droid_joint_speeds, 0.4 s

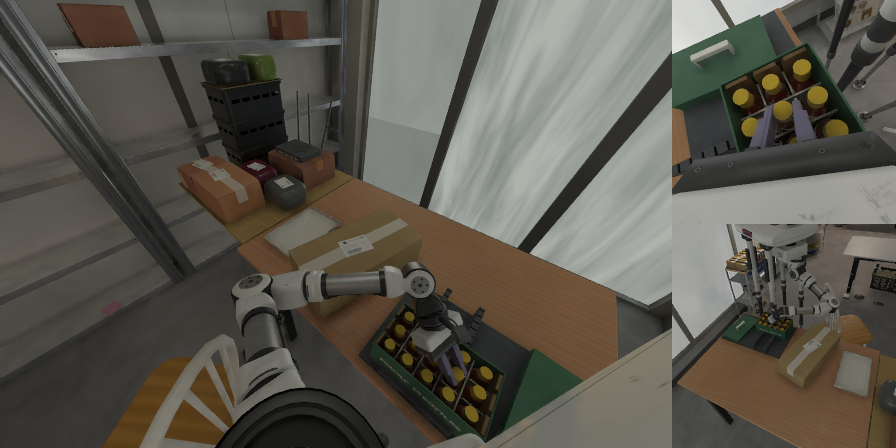R joints -14 67 95 129 75 73 56, 300 -328 99, -69 -16 -71, -22 98 0, 24. Torso joints 618. Base. Head -21 41. Camera 249 -30 668, 70 -26 -66, -35 -94 0

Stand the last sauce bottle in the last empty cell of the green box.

[-0.01, -0.01, 0.03, -0.01, 0.02, -0.01, 0.02, 0.82, 0.000, 0.000, 0.000, 0.000, 0.00, 0.00]
